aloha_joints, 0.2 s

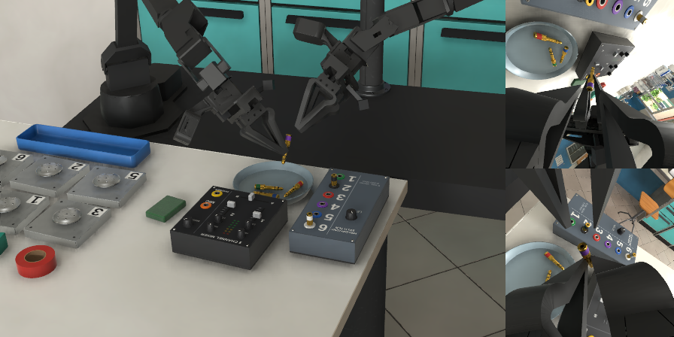R joints 42 24 77 37 49 73, 425 -13 1004, 8 69 -72, 71 46 53, 5. L joints 58 12 94 -27 27 -18, 390 14 1036, 57 -53 -63, 78 12 61, 24. Camera 1536 362 1623, -82 -31 -49, -33 94 -5
[1.017, 0.201, 1.634, -0.463, 0.472, -0.314, 0.36, 0.739, 0.420, 1.349, 0.645, 0.855, 1.265, 0.08]

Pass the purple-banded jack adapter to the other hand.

[1.016, 0.223, 1.620, -0.471, 0.464, -0.312, 0.36, 0.739, 0.420, 1.349, 0.645, 0.855, 1.265, 0.00]
